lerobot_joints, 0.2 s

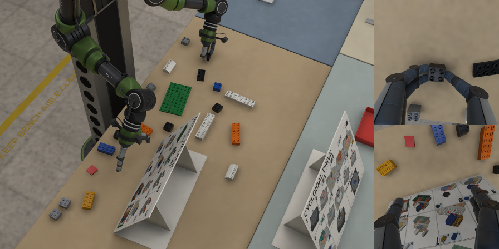R joints 9 -22 108 -40 -81 -95, 312 -326 160, 0 0 -100, -1 100 0, 126, tips 0 -75 146, 12 74 147, -12 74 147. L joints 63 -19 81 24 -95 34, 188 334 24, 0 0 -100, 21 -98 0, 28, tips 0 23 146, 12 -22 147, -12 -22 147. Torso joints 822. Base. Camera 941 -926 1536, -32 48 -82, 81 58 2
{"right_j1.pos": 8.6, "right_j2.pos": -22.1, "right_j3.pos": 108.5, "right_j4.pos": -39.7, "right_j5.pos": -81.2, "right_j6.pos": -95.0, "right_grip.pos": 100, "right_thumb_x.pos": 0.0, "right_thumb_y.pos": -74.9, "right_thumb_z.pos": 145.6, "right_index_x.pos": 11.5, "right_index_y.pos": 73.7, "right_index_z.pos": 146.7, "right_middle_x.pos": -11.5, "right_middle_y.pos": 73.7, "right_middle_z.pos": 146.7, "left_j1.pos": 63.2, "left_j2.pos": -18.5, "left_j3.pos": 81.4, "left_j4.pos": 24.1, "left_j5.pos": -95.4, "left_j6.pos": 34.4, "left_grip.pos": 22, "left_thumb_x.pos": 0.0, "left_thumb_y.pos": 23.0, "left_thumb_z.pos": 145.9, "left_index_x.pos": 11.5, "left_index_y.pos": -22.3, "left_index_z.pos": 147.0, "left_middle_x.pos": -11.5, "left_middle_y.pos": -22.4, "left_middle_z.pos": 147.0, "t1.pos": 822.5, "forward.pos": 0.0, "left.pos": 0.0, "turn_left.pos": 0.0}

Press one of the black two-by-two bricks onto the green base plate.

{"right_j1.pos": 8.6, "right_j2.pos": -22.1, "right_j3.pos": 108.5, "right_j4.pos": -39.7, "right_j5.pos": -81.2, "right_j6.pos": -95.0, "right_grip.pos": 100, "right_thumb_x.pos": 0.0, "right_thumb_y.pos": -74.8, "right_thumb_z.pos": 145.6, "right_index_x.pos": 11.5, "right_index_y.pos": 73.6, "right_index_z.pos": 146.8, "right_middle_x.pos": -11.5, "right_middle_y.pos": 73.6, "right_middle_z.pos": 146.8, "left_j1.pos": 63.1, "left_j2.pos": -18.6, "left_j3.pos": 81.8, "left_j4.pos": 24.2, "left_j5.pos": -95.6, "left_j6.pos": 34.6, "left_grip.pos": 10, "left_thumb_x.pos": 0.0, "left_thumb_y.pos": 9.1, "left_thumb_z.pos": 139.9, "left_index_x.pos": 11.5, "left_index_y.pos": -12.3, "left_index_z.pos": 143.0, "left_middle_x.pos": -11.5, "left_middle_y.pos": -12.4, "left_middle_z.pos": 143.1, "t1.pos": 822.4, "forward.pos": -0.2, "left.pos": -0.1, "turn_left.pos": 0.0}
